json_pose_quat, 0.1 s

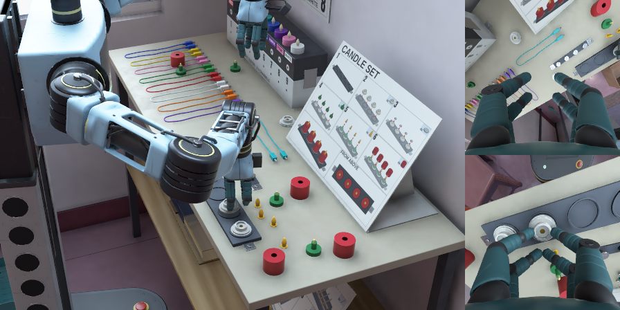R 391 -153 43, 0 0 -100, 5 100 0, 22, tips 19 -19 131, 19 19 131, -19 7 127, -19 -8 127. L 473 159 270, 0 0 -100, -40 -91 0, 34, tips 19 25 131, 19 -25 131, -19 -25 131, -19 25 131. Base. Camera 207 -1400 1015, 11 82 -56, 99 -14 0
{"right": {"position": [0.391, -0.153, 0.043], "rotation": [0.002, -0.023, -1.000, -0.002], "gripper": 0.022, "thumb": [0.019, -0.019, 0.131], "index": [0.019, 0.019, 0.131], "middle": [-0.019, 0.007, 0.127], "ring": [-0.019, -0.008, 0.127]}, "left": {"position": [0.473, 0.159, 0.270], "rotation": [0.000, 0.978, -0.207, -0.001], "gripper": 0.034, "thumb": [0.019, 0.025, 0.131], "index": [0.019, -0.025, 0.131], "middle": [-0.019, -0.025, 0.131], "ring": [-0.019, 0.025, 0.131]}, "base": [0.000, 0.000, 0.000]}

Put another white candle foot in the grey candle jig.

{"right": {"position": [0.391, -0.153, 0.038], "gripper": 0.007, "thumb": [0.019, -0.011, 0.128], "index": [0.019, 0.006, 0.126], "ring": [-0.019, -0.007, 0.126]}, "left": {"position": [0.472, 0.158, 0.270], "thumb": [0.019, 0.025, 0.130]}}
